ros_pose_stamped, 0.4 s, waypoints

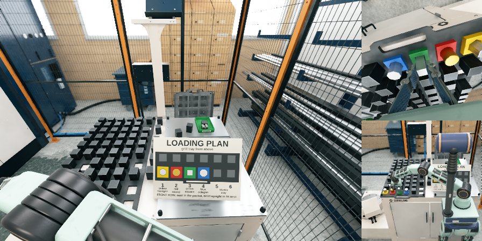R 378 602 59, 40 -1 -92, 3 100 0, 24. Base. Camera 9 131 705, 84 -4 -54, -5 -100 0
pose: {position: {x: 0.3785, y: 0.6023, z: 0.0593}, orientation: {x: 0.013, y: 0.979, z: -0.001, w: 0.205}}
gripper: {position: 0.0245}
base: {forward: 0.0000, left: 0.0000, turn_left: 0.000}

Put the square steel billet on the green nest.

pose: {position: {x: 0.3785, y: 0.6023, z: 0.0506}, orientation: {x: 0.013, y: 0.979, z: -0.001, w: 0.205}}
gripper: {position: 0.0154}
